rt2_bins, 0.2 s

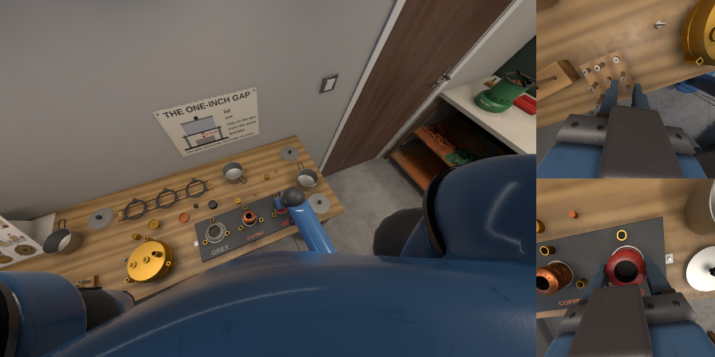R 386 -144 74, 30 5 -95, 17 -99 0, 64. L 196 685 135, 18 -7 -98, -35 -94 0, 27. Base. Camera 95 -14 859, 48 -11 -87, -22 -98 0

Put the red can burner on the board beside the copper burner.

0 128 128 126 128 128 128 91 128 128 128 128 128 128 181 128 128 128
